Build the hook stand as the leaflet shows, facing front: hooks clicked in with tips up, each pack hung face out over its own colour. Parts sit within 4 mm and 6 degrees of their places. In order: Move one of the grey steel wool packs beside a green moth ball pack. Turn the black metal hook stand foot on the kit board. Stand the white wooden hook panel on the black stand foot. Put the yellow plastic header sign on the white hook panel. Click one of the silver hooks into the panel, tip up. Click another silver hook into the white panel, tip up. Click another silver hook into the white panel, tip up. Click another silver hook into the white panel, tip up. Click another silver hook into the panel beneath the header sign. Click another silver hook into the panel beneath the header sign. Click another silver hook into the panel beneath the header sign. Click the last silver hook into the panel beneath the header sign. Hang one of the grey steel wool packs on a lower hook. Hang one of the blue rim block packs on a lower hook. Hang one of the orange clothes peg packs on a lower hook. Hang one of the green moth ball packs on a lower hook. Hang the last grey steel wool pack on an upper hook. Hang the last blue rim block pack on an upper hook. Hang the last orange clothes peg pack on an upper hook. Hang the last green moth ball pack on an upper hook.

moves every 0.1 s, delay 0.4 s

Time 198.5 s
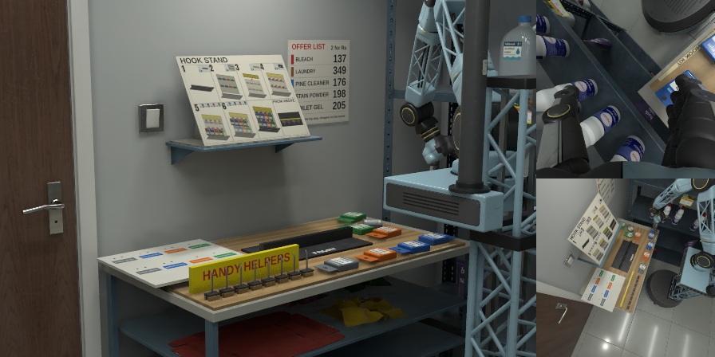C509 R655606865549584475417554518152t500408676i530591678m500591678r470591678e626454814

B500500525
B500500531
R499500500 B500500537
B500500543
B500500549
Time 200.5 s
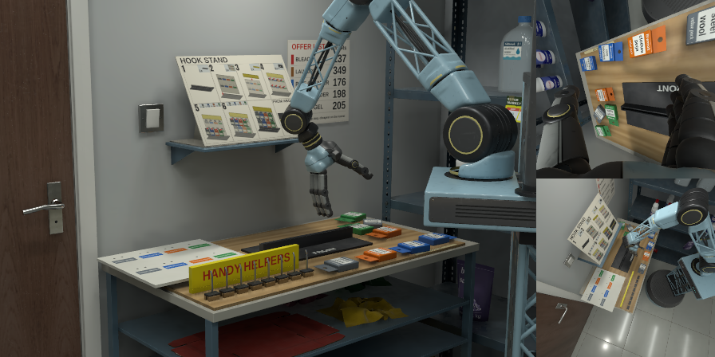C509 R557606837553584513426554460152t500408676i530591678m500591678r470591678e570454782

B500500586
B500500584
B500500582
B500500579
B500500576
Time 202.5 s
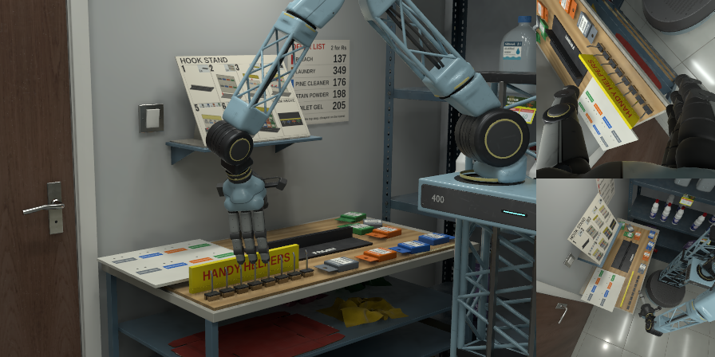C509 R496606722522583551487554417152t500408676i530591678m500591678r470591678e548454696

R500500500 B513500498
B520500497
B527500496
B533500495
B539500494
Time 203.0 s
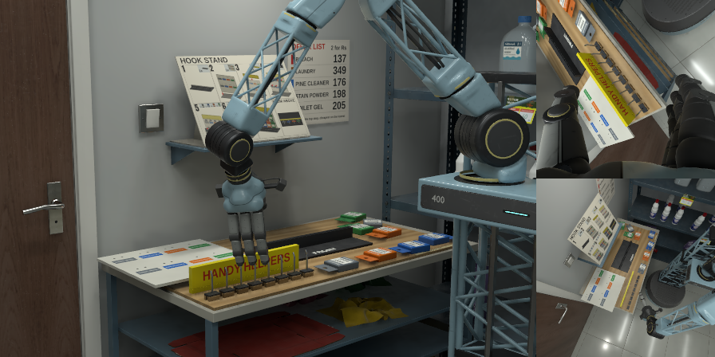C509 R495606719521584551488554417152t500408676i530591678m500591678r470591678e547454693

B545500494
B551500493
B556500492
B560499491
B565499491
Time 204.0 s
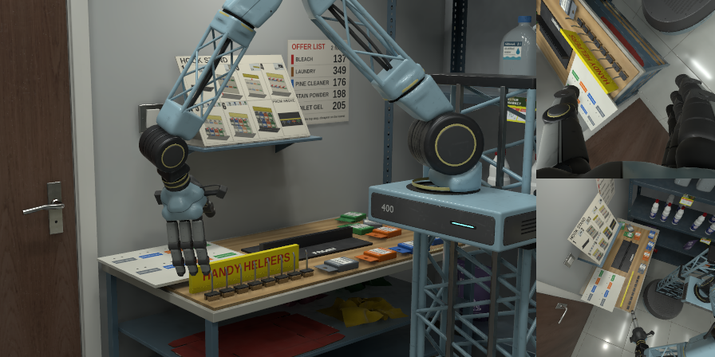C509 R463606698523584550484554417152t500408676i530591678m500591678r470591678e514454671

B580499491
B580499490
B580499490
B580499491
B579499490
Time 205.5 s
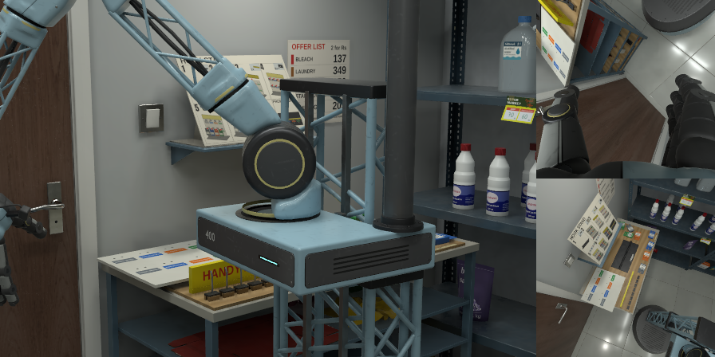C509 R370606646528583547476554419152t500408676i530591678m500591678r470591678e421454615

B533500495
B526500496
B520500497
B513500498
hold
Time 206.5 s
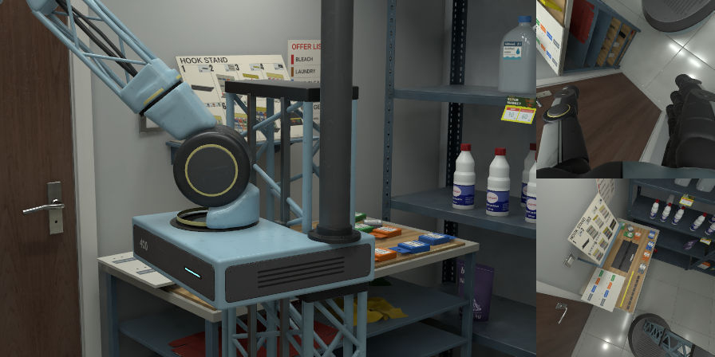C509 R344606634530583546474554420152t500408676i530591678m500591678r470591678e392454600

R519502542514481488500t500510500i500490500m500490500r500490500
R521504548516480486500t500509500i500490500m500490500r500490500
R522505553516482486500t500508500i500490500m500490500r500490500
R523506557516486486500t500507500i500490500m500490500r500490500
R523507559515489486500t500506500i500490500m500489500r500489500
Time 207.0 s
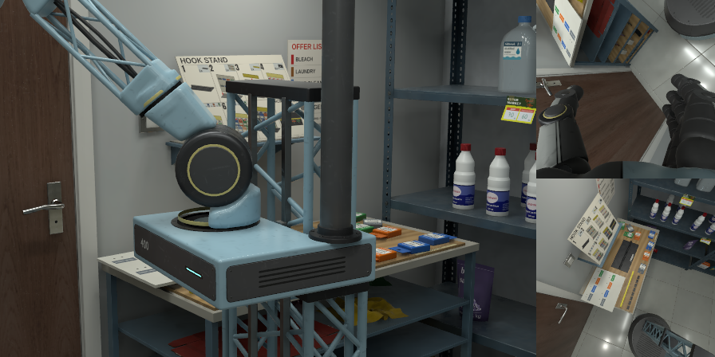C509 R349606645529575560492564424143t500416676i530582679m500582678r470582678e391455598

R523509559514493487500t500506500i500490500m500489500r500489500e472533503
R522511560513496489500t500507500i500490500m500489500r500489500e471537508
R521512561513500491500t500508500i500490500m500489500r500489500e470541512
R521513560513502492500t500509499i500489500m500489500r500489500e470546515
R520514560513505493500t500509499i500489500m500489500r500489500
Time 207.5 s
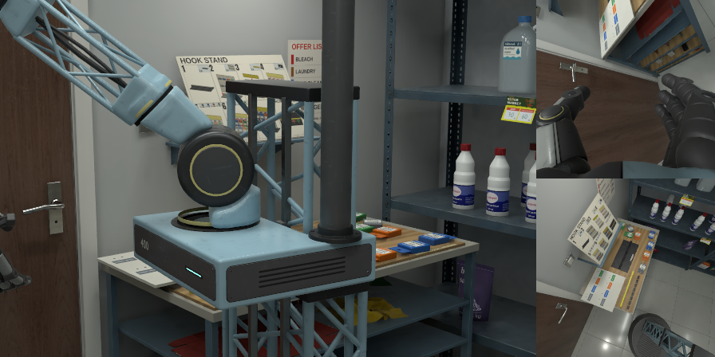C509 R360609673526550582527578444115t500427677i530566679m500565678r470565678e382465593

R520516560513507495500t500510500i500489500m500488500r500489500
R519517561513509497500t500510500i500489500m500488500r500489500
R518518561514511499500t500510500i500489500m500488500r500489500
R517520561514513501500t500510500i500489500m500489500r500488500e482560541
R517522560515514503500t500510500i500488500m500489500r500488500e487561547
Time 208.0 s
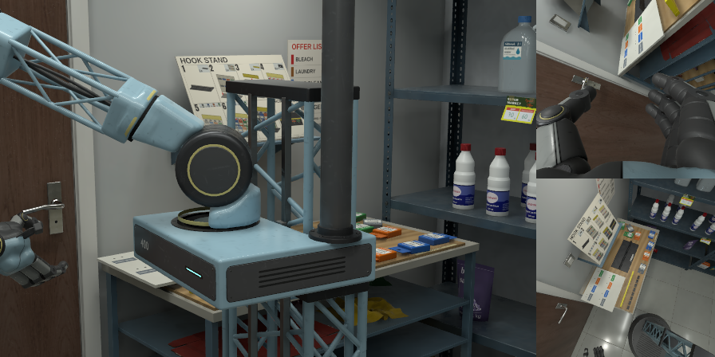C509 R371614703535527590537584460087t500438676i530550679m500548678r470549678e367485600

R517522560516516506500t500511500i500488500m500494500r500489500
R516523558517517509500t500512500i500494500m500495500r500494500
R514523556517518513500t500512500i500495500m500495500r500496500
R513522552516518516500t500512500
R511519543514515515500m500499500
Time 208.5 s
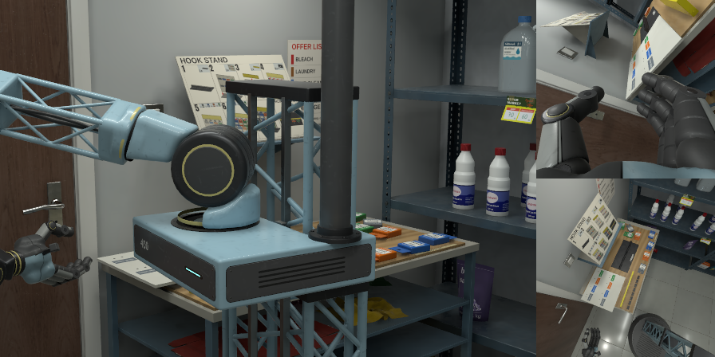C509 R380624732554507584529592474056t500452676i530533679m500531678r470531679e357514618

R509516533512511511500t500510497i500494498m500494498r500494498
R505510518507505506500t500502500i500499500m500499500r500500499
R502504507503501502500t500503500r500501500
Rt500507498i500497499m500498499r500498499
Rt500501500i500501499m500501500r500501500
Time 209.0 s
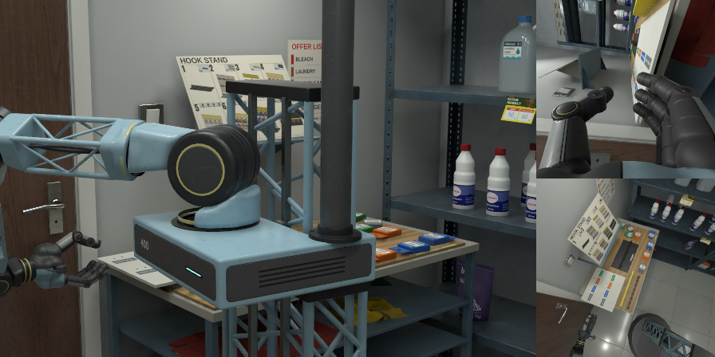C509 R387634757577501564503600495035t500468676i530526679m500526678r470526678e360541645

Rt500500501i500501500
R503505501t500500501i500501501m500500501r500500501
R506514505t500504499i500498500m500498500r500499500
R511524509t500501500i500499500m500499500r500500501e506520512
R515530512t500503500i500498500m500499500r500499500e508526515
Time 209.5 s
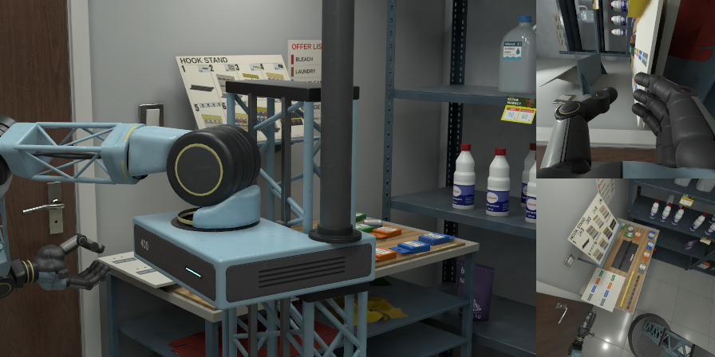C509 R388636760578500562500600500027t500474675i530524677m500524677r470524677e362546650

R518529513t500499501i500500501m500501500e509524515
R519521515i500501500r500499500
R519511516i500501500
R521505516
R520501516
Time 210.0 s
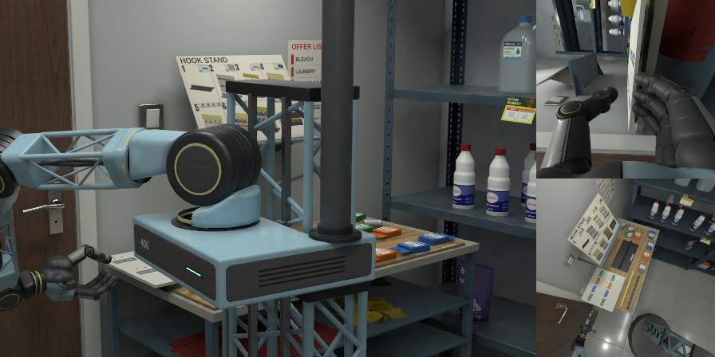C509 R392644763579500562500600500025t500475675i530523678m500523678r470524678e364553654

R520500516m500499500
R516499513
hold
R501500501
hold
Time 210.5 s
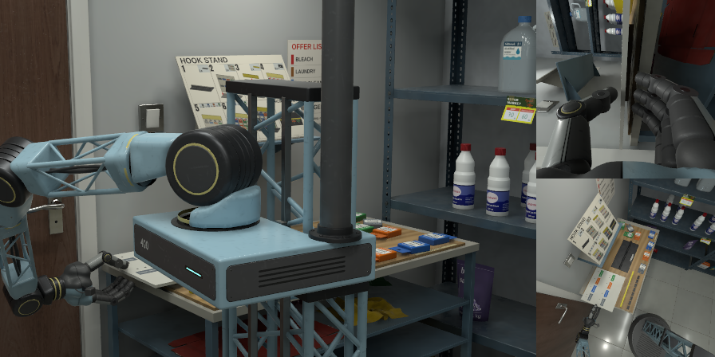C509 R402651771578500562500600500027t500474676i530524678m500524678r470523678e368559660

Rt500504500i500496500m500497500r500497500
Rt500505500i500495500m500496500r500495500
Rt500505500i500495500m500496500r500495500
Rt500505500i500495500m500496500r500495500
Rt500505500i500495500m500496500r500495500
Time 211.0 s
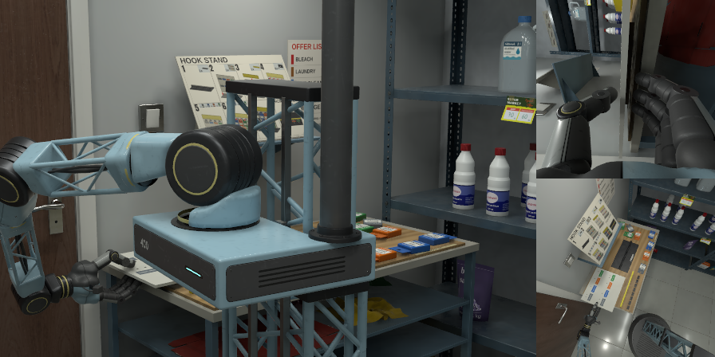C509 R406651774578500562500600500026t500474676i530524678m500523678r470523678e369559662

Rt500505500i500495500m500496500r500495500
Rt500499500i500495500m500495500r500495500
Rt500499500i500495500m500495500r500495500
Ri500494500m500495500r500495500
Ri500494500m500495500r500495500
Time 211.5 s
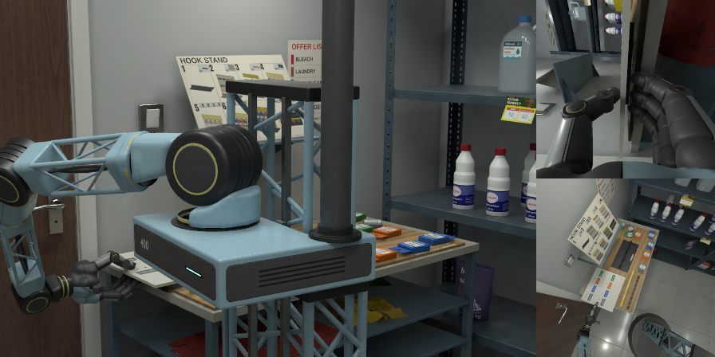C509 R406650774578500562500600500013t500481676i530516678m500517678r470516678e369559662

Rm500495500r500496500
Rt500508497i500496498m500497499r500497498
Rt500523490i500489495m500491496r500490495
Rt500536480i500482490m500484491r500483491
Rt500538477i500479489m500482490r500480490
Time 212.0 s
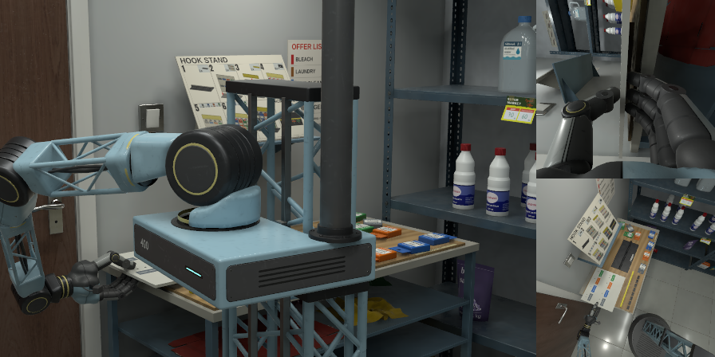C509 R406651774578500562500600500007t500480676i530509679m500510678r470509678e369559662

Rt500538477m500481490r500479490
Rt500537478i500479489
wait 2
R492499493
R483500486
R475504479502500498500
R474509478503500496500
R475515479505500494500
R476517480506500493500
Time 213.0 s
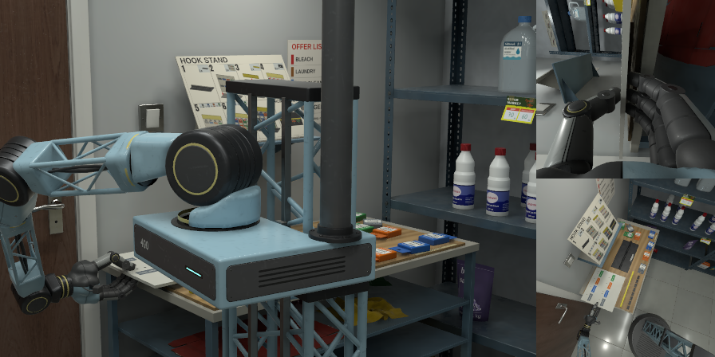C509 R405650774578500562500600500001t500483675i530508678m500508677r470508677e369559662

R479519482505500493500
R482516486504500494500t500529485i500484493m500486494r500484493
R488510491503500496500t500510496i500494498m500495498r500494498
Rt500499500i500500499m500501500r500501500
Ri500501500
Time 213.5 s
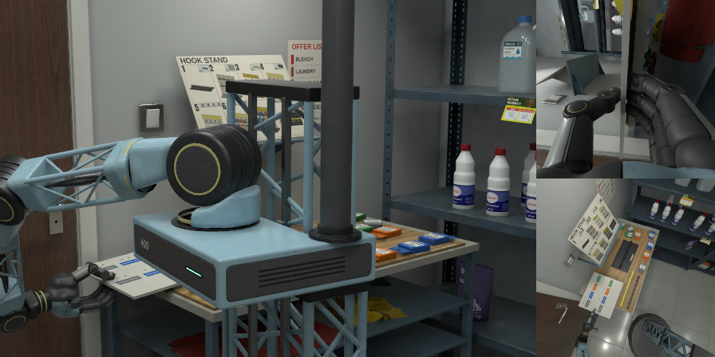C509 R393655764578492562506600505001t500483675i530507678m500508677r470508677e367570655

Rr500501500
Rt500500499i500501500m500501500r500501500
Rt500498500i500503500m500503500r500503500
Rt500493500i500509500m500510500r500509500
Rt500491500i500512500m500511500r500511500
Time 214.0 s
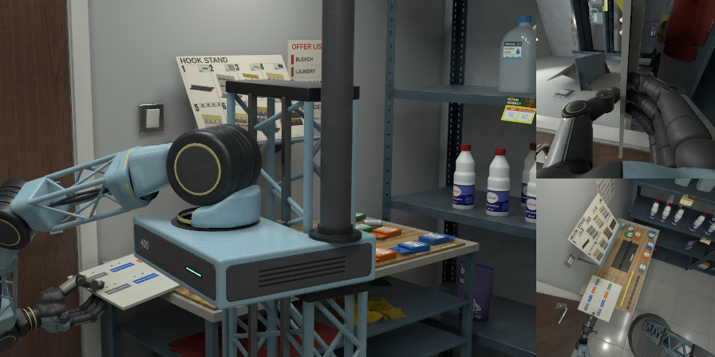C509 R388660760577485561512599509006t500481676i530509678m500510677r470510678e369580653

Rt500494500i500509500m500508501
Rt500498500
Rt500502500
Rt500503500m500501500
Rt500503500
hold
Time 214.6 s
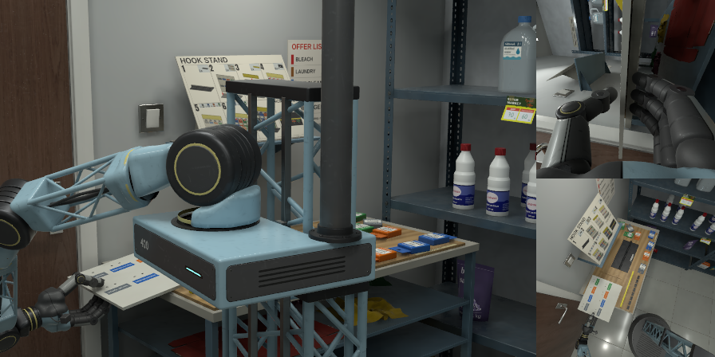C509 R388660760577485562512599509023t500473676i530520678m500520677r470520678e369580653

hold
R509498507e502496508
R519496514501501500500
R527495521
R527495521
R526494520
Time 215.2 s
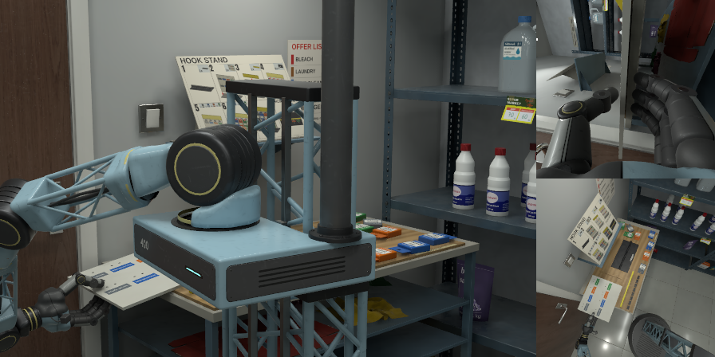C509 R388660760577485562512599509022t500476676i530522678m500521678r470522678e369580653

R523495518
R519496515
R512497510
R507498505
hold
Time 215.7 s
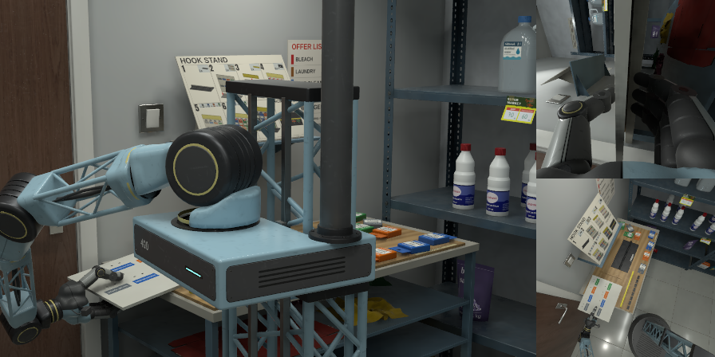C509 R399658769578484561512599510022t500476676i530522678m500521678r470522678e372578659

hold
Rt500501500i500498500m500498500r500498500
Rt500504500i500495500m500495500r500495500
Ri500495500
Rt500504500i500495500m500495500r500495500
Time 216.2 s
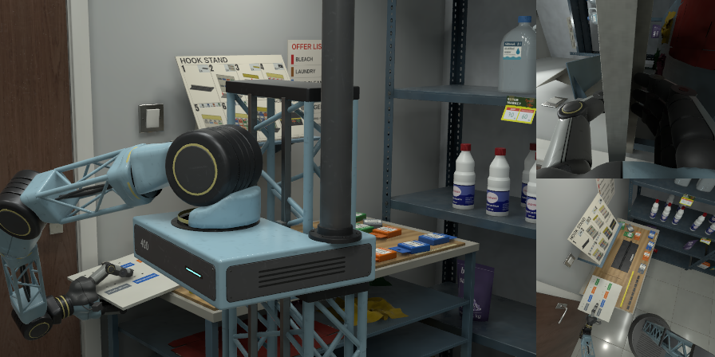C509 R405656773578484561512599510022t500476676i530522678m500521678r470521678e373577662

Rt500504500i500495500m500495500r500495500
Rt500499500i500495500m500495500r500495500
Ri500495500m500495500r500495500
R500500500i500495500m500495500r500495500
Ri500495500m500495500r500495500
Rt500504499i500498499m500498499r500498499
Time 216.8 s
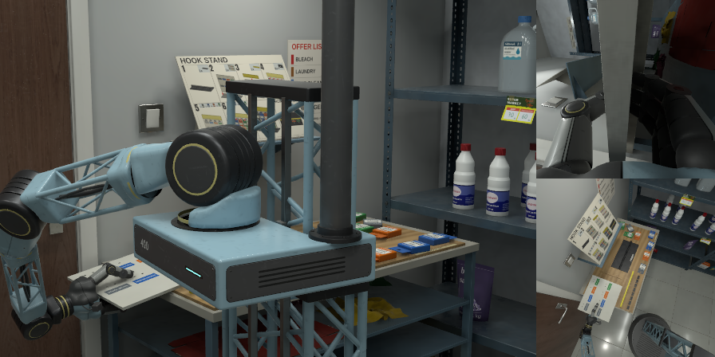C509 R405656773578484561512599510011t500480676i530514678m500514678r470514678e373577662

Rt500518493i500492496m500492496r500492496
Rt500531484i500485492m500485492r500485492
Rt500537478i500481490m500481490r500480490
Rt500535479
Ri500481491m500481491
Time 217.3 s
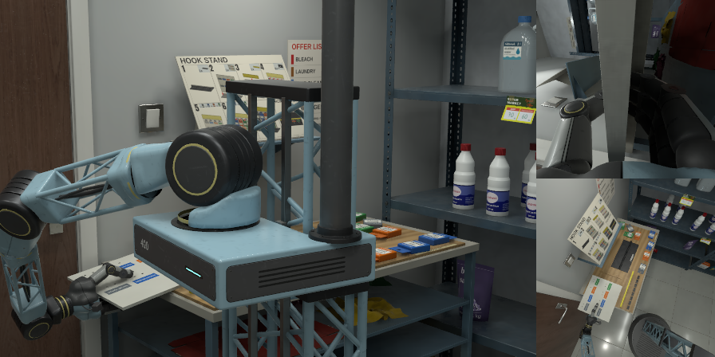C509 R405656773578484561512599510006t500480675i530509678m500509678r470509678e373577662

Rt500535480
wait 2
R502490495
R505480491
R503471487504497499500
R499469484509493499500
R493468480516488502500e480488463
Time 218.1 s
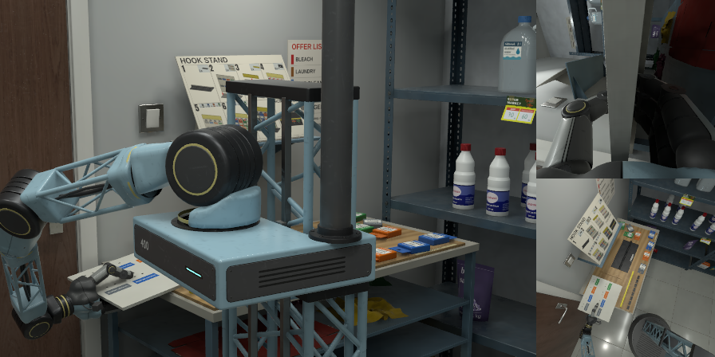C509 R405656774578485561512599510001t500483674i530507677m500508677r470508677e373577662

R488466476521484506500
R484464473522482509500
R481463472522481510500
R480464472521482512500
R481466474520485514500
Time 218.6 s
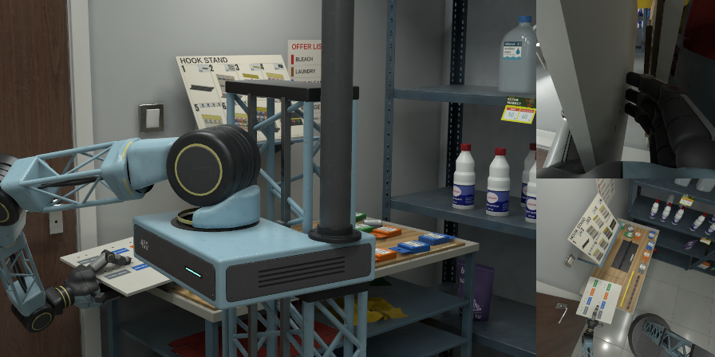C509 R405644767572480566509597520002t500482675i530507677m500508677r470508677e365567651

R481468476518487516500
R481470478518488517500e494494465
R480471478517488517500e495493468
R478469478517490516500
R475467477514493514500
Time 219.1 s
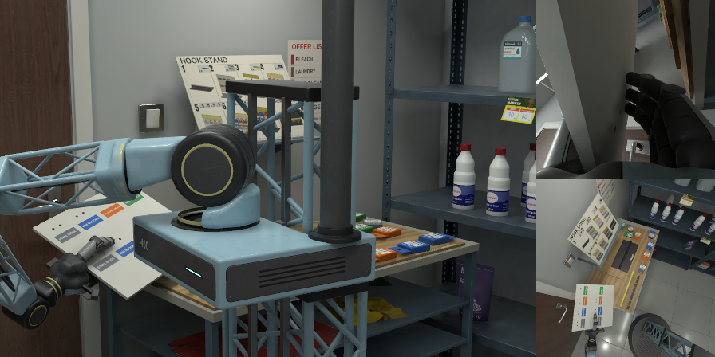C509 R396627754556468576478583551002t500482675i530507677m500508677r470508677e355563624

R470464475511497512500
R466463476510501513500
R464464477511504517500
R465468483511507523500
R468474488510509526500t500536479i500483492e501469514
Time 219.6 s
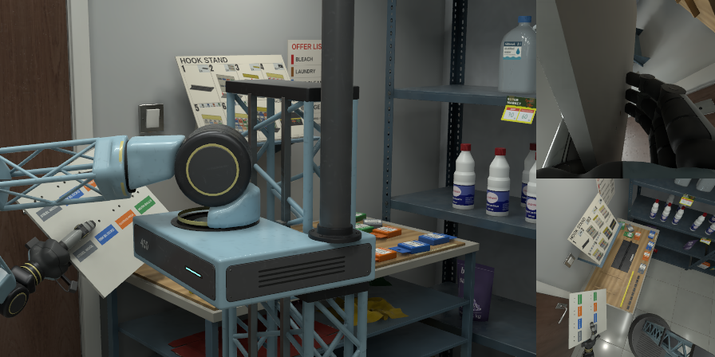C509 R383610742552463577445554563002t500482675i530507676m500507677r470508677e353557607

R472480493508510526500e502470523
R476484496506510524500
R478486497505509520500
R481488498504506516500
R488492499503503509500r500479488
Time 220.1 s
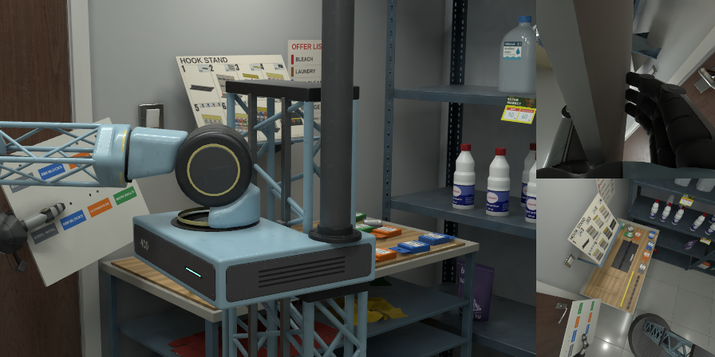C509 R367596732571475566438522575002t500483675i530507676m500507677r470508677e352541604

hold
R500499500
R500499500501500498500
hold
R501499500501500498500
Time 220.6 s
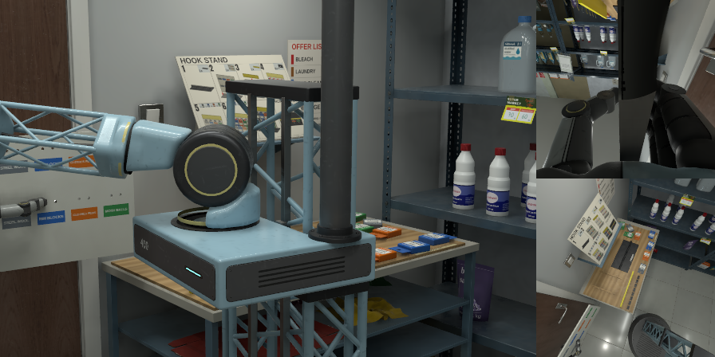C509 R357591731582494556444499583001t500483674i530507676m500508677r470509678e353530612

B495500500
R500499500501500498500 B489500500
B481500500
B475500500
B469500500
